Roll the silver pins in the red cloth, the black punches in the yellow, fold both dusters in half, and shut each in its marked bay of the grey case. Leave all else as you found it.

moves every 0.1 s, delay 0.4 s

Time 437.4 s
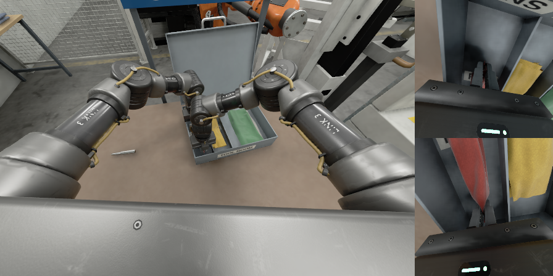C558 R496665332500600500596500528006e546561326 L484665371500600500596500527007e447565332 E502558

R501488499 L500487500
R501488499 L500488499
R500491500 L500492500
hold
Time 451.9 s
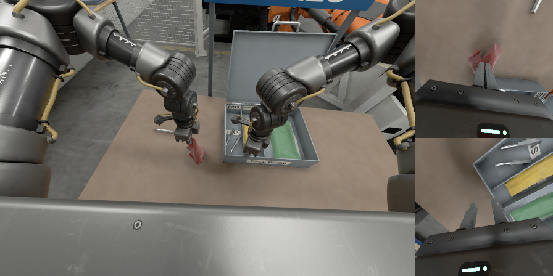C558 R541629311499600500541500591033e591526322 L482628322500600500519500598002e430528331 E502558

L490518509e493513501
L489518509
L488517510
L487517510
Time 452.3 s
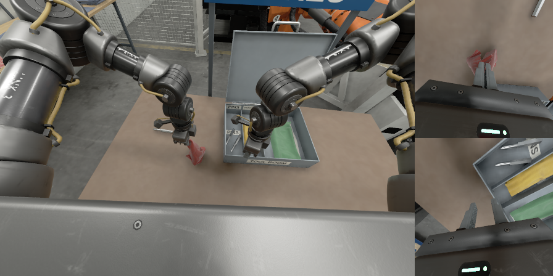C558 R541629311499600500541500591033e591526322 L478637326500600500519500598002e427534332 E502558

L488517510
L488516510
L488516510
L487516510
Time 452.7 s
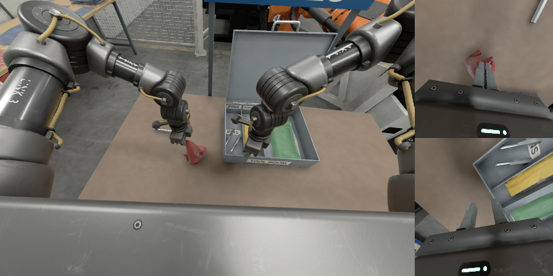C558 R541629311499600500541500591033e591525322 L473644330500600500519500598002e423539332 E502558

L487515510
L487513511
L487513511
L487512511e487516498
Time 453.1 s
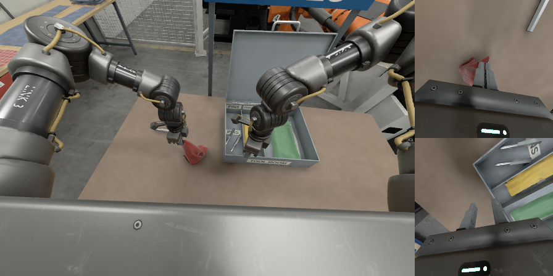C558 R541629311499600500541500591033e591525322 L468651334500600500519500598002e419545332 E502558

L487512510
L486512510
L487511510
L492506506
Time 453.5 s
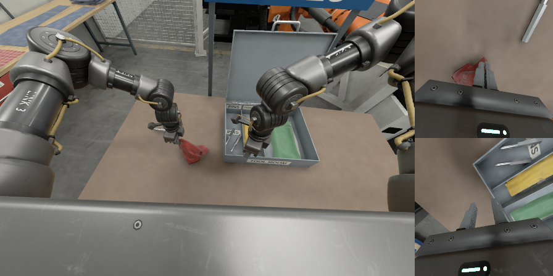C558 R541629311499600500541500591033e591525322 L462656339500600500519500598002e414550331 E502558

L497502502
L500500500
hold
hold
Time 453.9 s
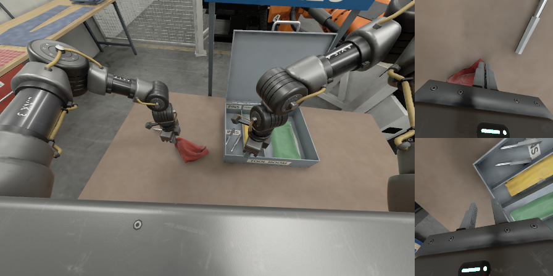C558 R541629311499600500541500591033e591526322 L457661342500600500519500598002e411553330 E502558

L507502502
L515504504
L520504505
L519504505500500500520
L512502503
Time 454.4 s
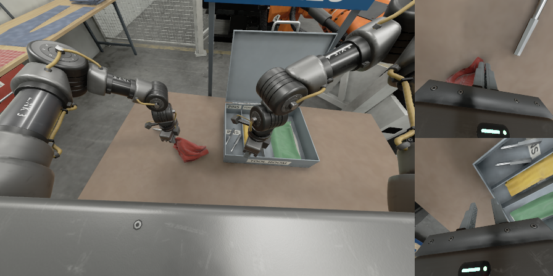C558 R541629311499600500541500591033e591526322 L457661343500600500519500598002e412554330 E502558

L505500501500500500528
L501493500
L500486500
L498478499
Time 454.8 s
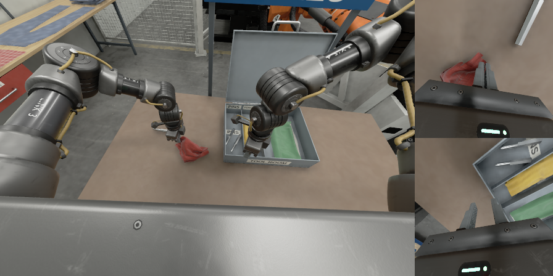C558 R541629311499600500541500591033e591525322 L465663345500600500519500598002e418556332 E502558

L494475496
L489477493
L486484489e483486496
L486492488e485491496
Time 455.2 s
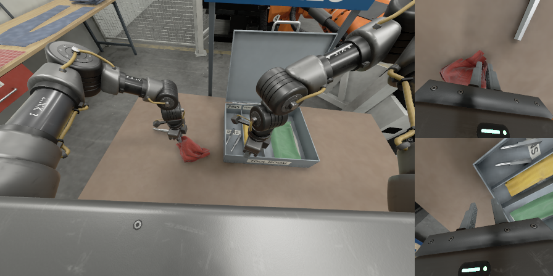C558 R541629311499600500541500591033e591526322 L466659345500600500519500598025e418552332 E502558

L489499489e489497497
L494501493e494500498
Le500498500
hold
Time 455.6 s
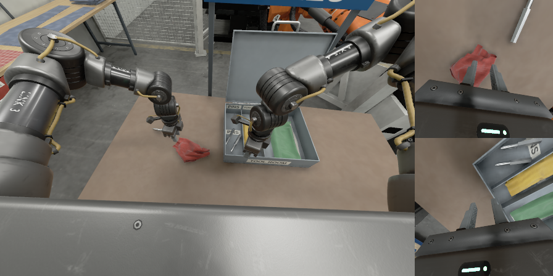C558 R541629311499600500541500591033e591526322 L461651341500600500519500598030e411547330 E502558

hold
hold
hold
L499509500501506500503
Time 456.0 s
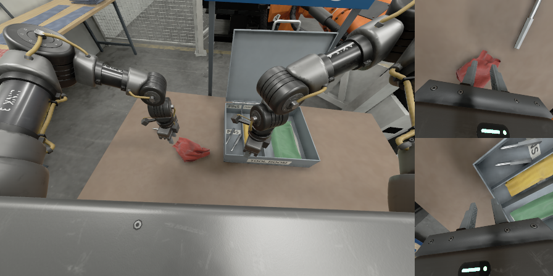C558 R541629311499600500541500591033e591526322 L459651339500600500519500598030e410546330 E502558

L497518499501512499504
L496522499500514500500
L496522500500514500500
L498521500500512500500e499520499
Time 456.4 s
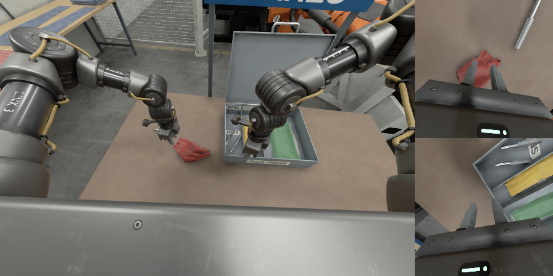C558 R541630311499600500541500591033e591527322 L459652339500600500520500598030e410548330 E502558

L500518500500510500500e497522498
L500516499
L500514500501502500500
L500510500
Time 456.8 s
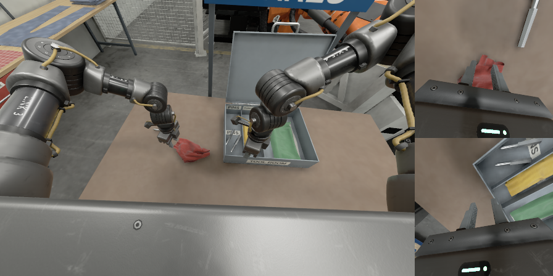C558 R541630311499600500541500591033e591527322 L457661339500600500539500592034e410555330 E502558

L500507500
L500503500
hold
hold
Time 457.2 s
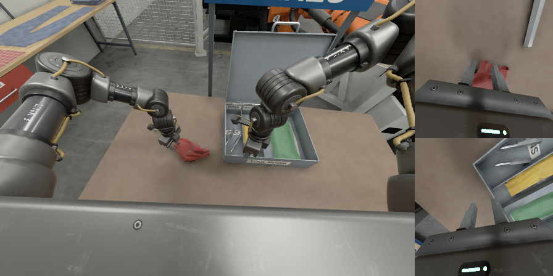C558 R541629311499600500541500591033e591526322 L457668339500600500546500589034e410560329 E502558

hold
L500500500
L500501500
L500502500
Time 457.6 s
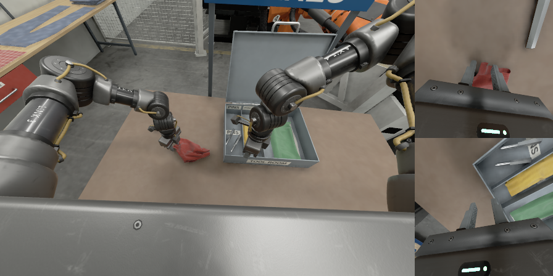C558 R541629311499600500541500591033e591526322 L457669339500600501546499589034e410561329 E502558

L500503500
L500503500500500500495
hold
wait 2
L500503499499500500495
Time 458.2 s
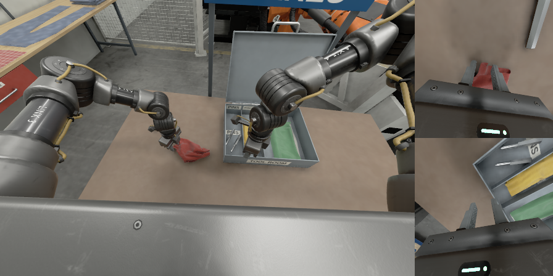C558 R541629311499600500541500591033e591526322 L457669339500600501546499589034e410562329 E502558

hold
hold
L499502499
L499502499499500500493
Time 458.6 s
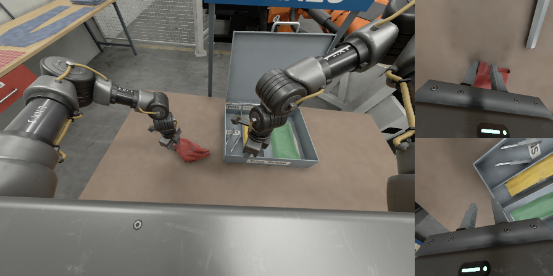C558 R541629311499600500541500591033e591526322 L457669339500600501546499589024e410562329 E502558

hold
L500503499
hold
L499502499500500501496
hold
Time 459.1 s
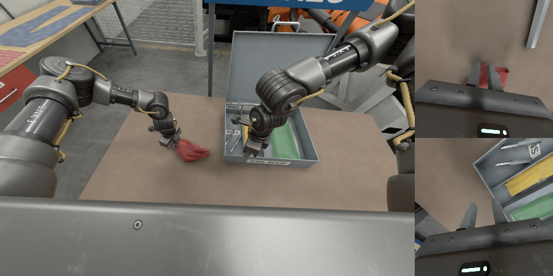C558 R541629311499600500541500591033e591526322 L457669339501600501546499589017e409562329 E502558

L500503499
hold
L499503499499500500496
hold
hold
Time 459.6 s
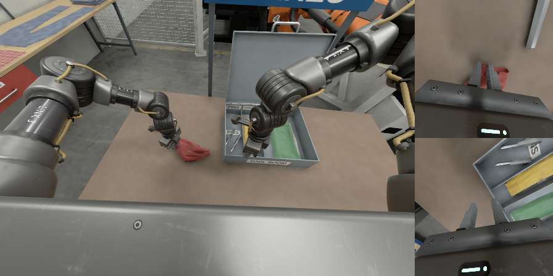C558 R541629311499600500541500591033e591526322 L457669339500600501546499589013e410562329 E502558

hold
L499502499500500500495
hold
L500503499
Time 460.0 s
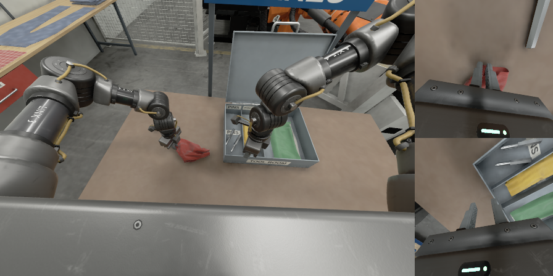C558 R541629311499600500541500591033e591526322 L457669339500600501546499589009e410562329 E502558

hold
hold
hold
hold
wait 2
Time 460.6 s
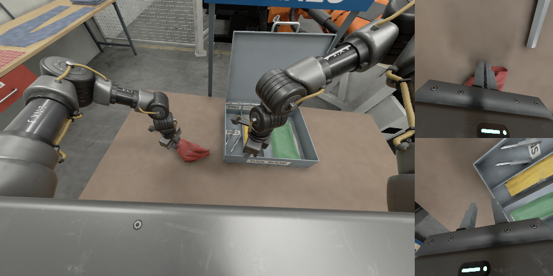C558 R541629311499600500541500591033e591526322 L457669339500600501546499589003e410562329 E502558

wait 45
L499497500
L499491500
L500487500
L501485500
L503479500500498500500
L505471501499497500500
L507465502499496500500
L508463502499496501500
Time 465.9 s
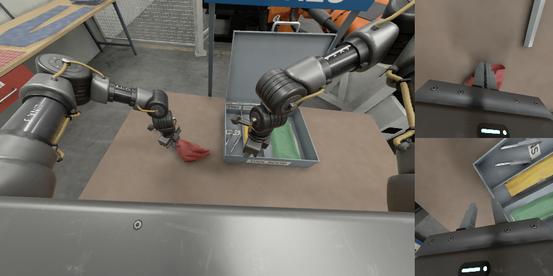C558 R541629311499600500541500591033e591526322 L457665339500600501546499589003e409558329 E502558

L508463502500496501500e505472501
L509463502500496500500e505471500
L509463502499496500500
L508462502499496500500
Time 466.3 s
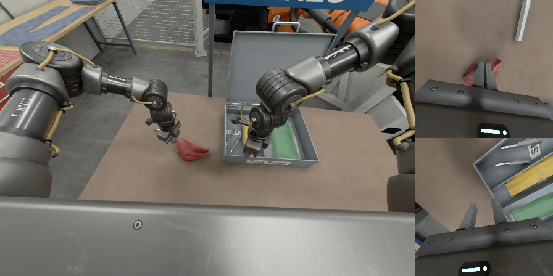C558 R541629311499600500541500591033e591526322 L459653339500600500542500591003e409549330 E502558

L507462502499496500500
L508462503499496500500
L507461504500497500500
L506458505500497500500e505467493
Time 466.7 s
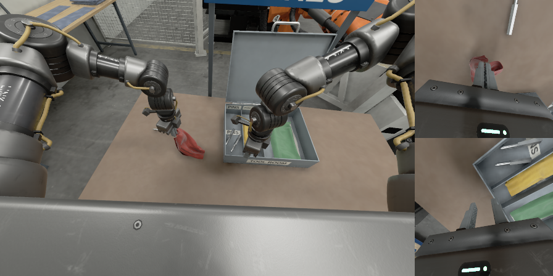C558 R541629311499600500541500591033e591526322 L463637340500600500536500593003e410538329 E502558

L506456506500496500500e509459490
L505456507500496500500e509459488
L505456507500496500500
L504457506499496500500e507467487
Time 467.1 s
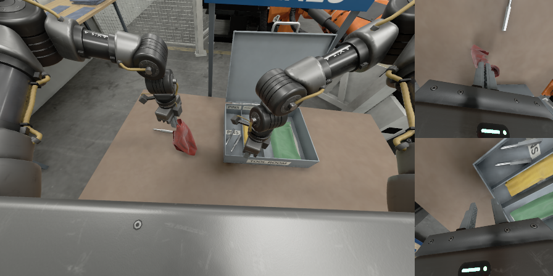C558 R541629311499600500541500591033e591526322 L466620342500600500531500595003e412526327 E502558

L504456507499496500500e510465485
L505456507500496500500e510468485
L505456506500496500500e510472486
L505460505500497500500e513470484
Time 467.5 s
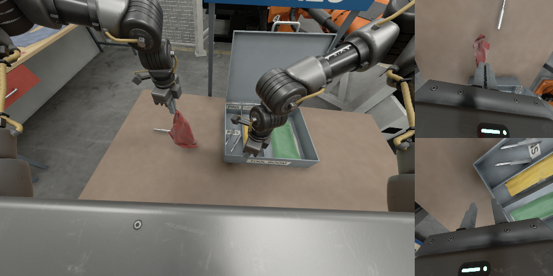C558 R541629311499600500541500591033e591526322 L468601345500600500526500597003e414510322 E502558

L503474504500498500500e510478487
hold
hold
hold
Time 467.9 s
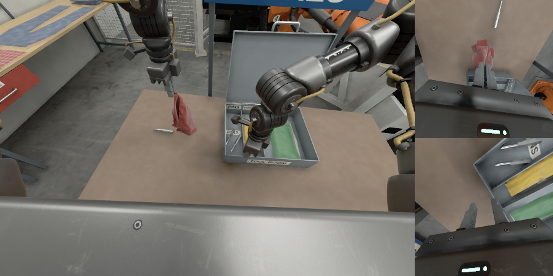C558 R541629311499600500541500591033e591526322 L470583347500600499520501598003e419496315 E502558

hold
hold
hold
L500499500
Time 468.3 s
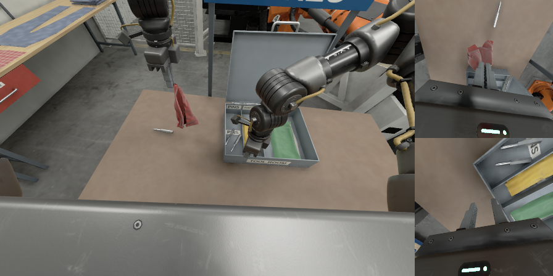C558 R541629311499600500541500591033e591526322 L471579348500600499519501598003e420494314 E502558

hold
hold
hold
hold
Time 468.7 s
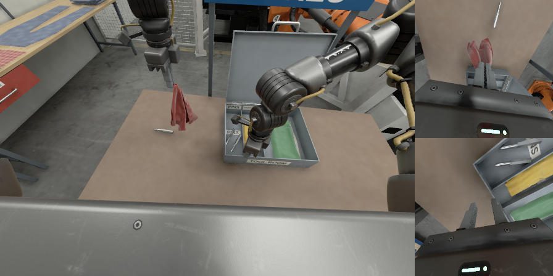C558 R541629311499600500541500591033e591526322 L471579348500600499519501598003e420494314 E502558

hold
hold
hold
hold
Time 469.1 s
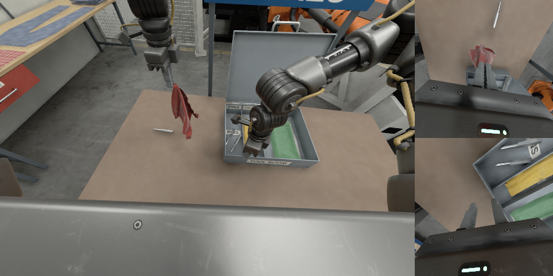C558 R541629311499600500541500591033e591526322 L470578348500600499519501598003e420494314 E502558

hold
hold
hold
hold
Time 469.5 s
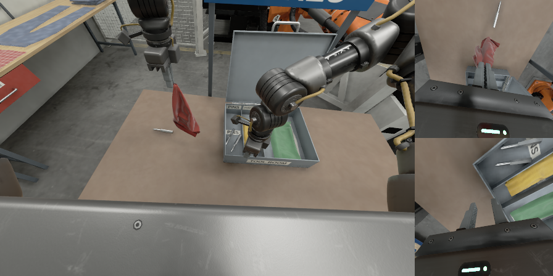C558 R541629311499600500541500591033e591526322 L470578348500600499519501598003e420494314 E502558

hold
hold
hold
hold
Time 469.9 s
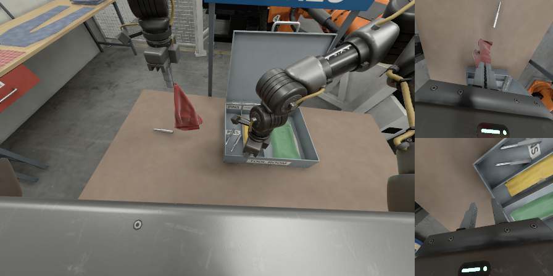C558 R541629311499600500541500591033e591526322 L470578348500600499519501598003e420494314 E502558

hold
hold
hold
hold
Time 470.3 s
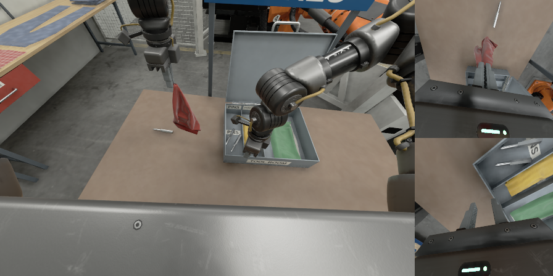C558 R541629311499600500541500591033e591526322 L470578348500600499519501598003e420494314 E502558

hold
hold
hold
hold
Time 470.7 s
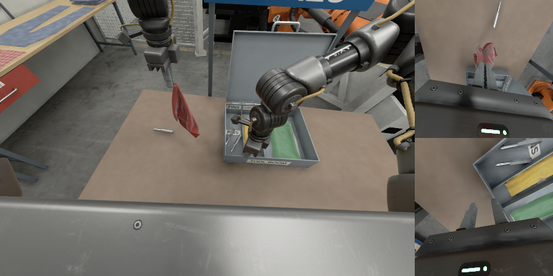C558 R541629311499600500541500591033e591526322 L470578348500600499519501598003e420494314 E502558

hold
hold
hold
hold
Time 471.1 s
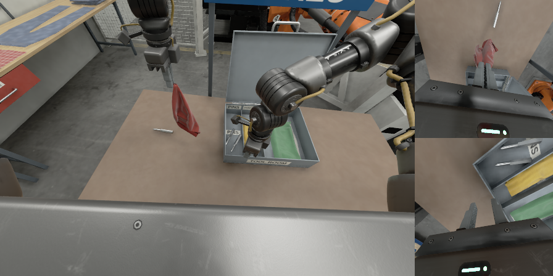C558 R541629311499600500541500591033e591526322 L470578348500600499519501598003e420494314 E502558

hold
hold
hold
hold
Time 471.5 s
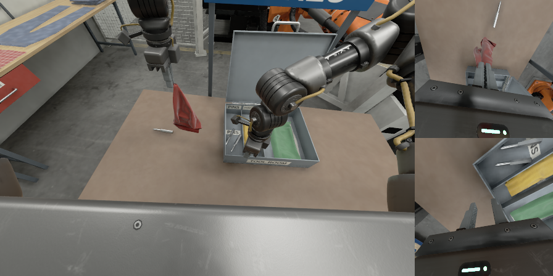C558 R541629311499600500541500591033e591526322 L470578348500600499519501598003e420494314 E502558

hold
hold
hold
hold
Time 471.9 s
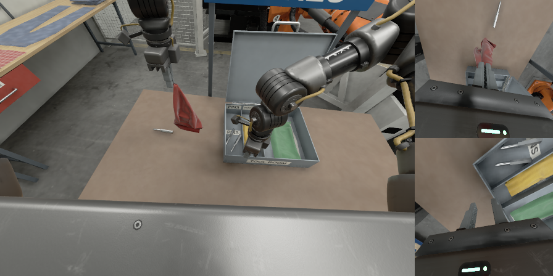C558 R541629311499600500541500591033e591526322 L470578348500600499519501598003e420494314 E502558

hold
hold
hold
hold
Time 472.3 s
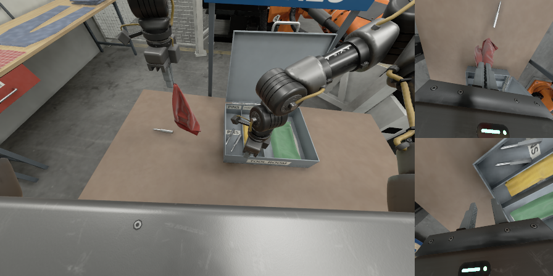C558 R541629311499600500541500591033e591526322 L470578348500600499519501598003e420494314 E502558

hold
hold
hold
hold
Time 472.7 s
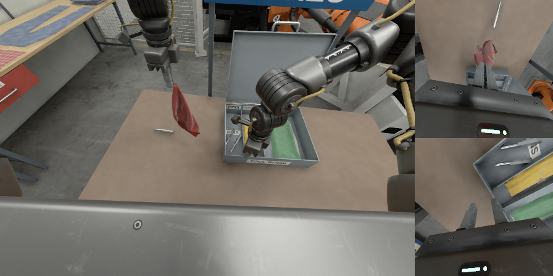C558 R541629311499600500541500591033e591526322 L470578348500600499519501598003e420494314 E502558

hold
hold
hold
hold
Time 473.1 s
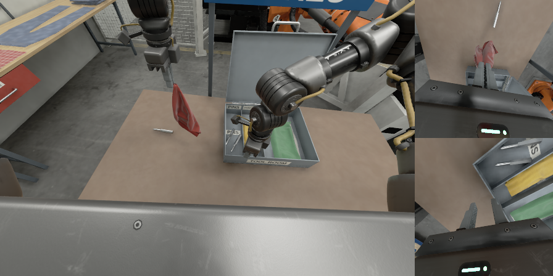C558 R541629311499600500541500591033e591526322 L470578348500600499519501598003e420494314 E502558

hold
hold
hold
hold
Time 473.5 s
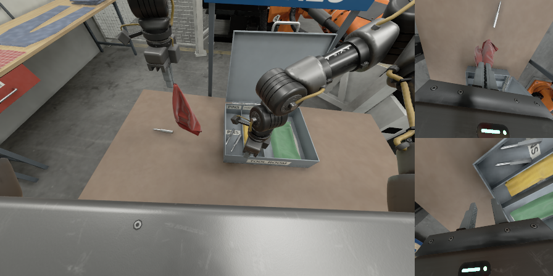C558 R541629311499600500541500591033e591526322 L470578348500600499519501598003e420494314 E502558

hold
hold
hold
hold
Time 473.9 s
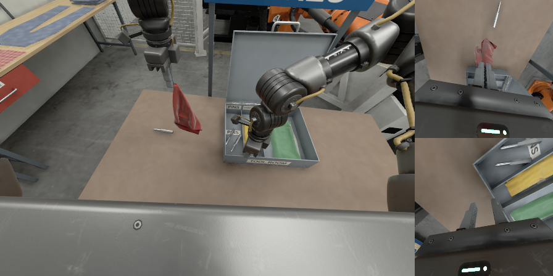C558 R541629311499600500541500591033e591526322 L470578348500600499519501598003e420494314 E502558

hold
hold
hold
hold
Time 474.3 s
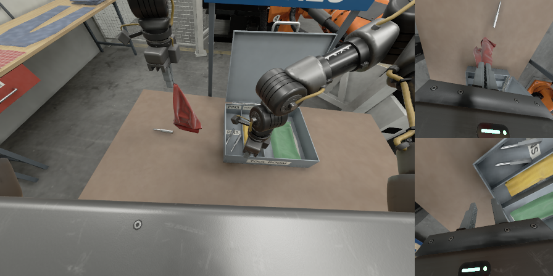C558 R541629311499600500541500591033e591526322 L470578348500600499519501598003e420494314 E502558

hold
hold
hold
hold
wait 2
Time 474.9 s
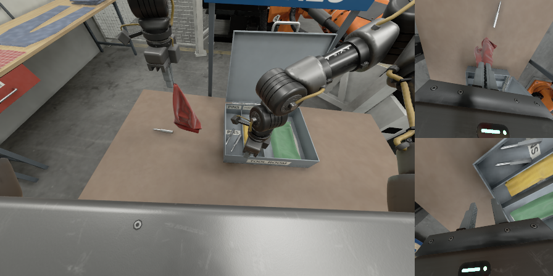C558 R541629311499600500541500591033e591526322 L470578348500600499519501598003e420494314 E502558

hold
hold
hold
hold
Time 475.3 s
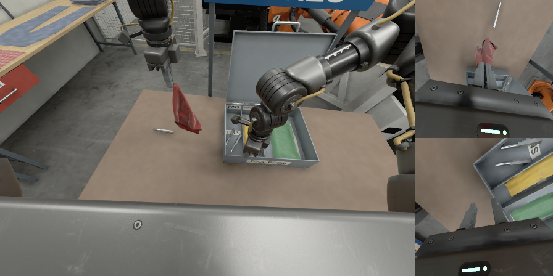C558 R541629311499600500541500591033e591526322 L470578348500600499519501598003e420494314 E502558

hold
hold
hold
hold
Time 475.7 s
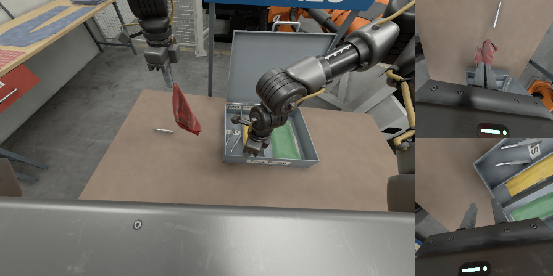C558 R541629311499600500541500591033e591526322 L470578348500600499519501598003e420494314 E502558

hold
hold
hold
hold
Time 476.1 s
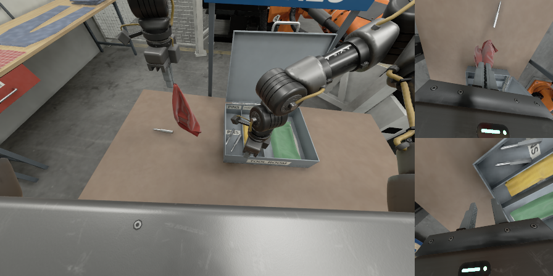C558 R541629311499600500541500591033e591526322 L470578348500600499519501598003e420494314 E502558

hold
L503505512
L506510524
L508512530
L509512531
L508512530
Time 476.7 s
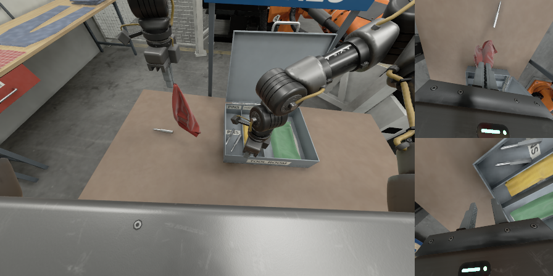C558 R541629311499600500541500591033e591526322 L471579350500600499519501598003e421495315 E502558

L507513529
L506515526
L506519523
L505521519
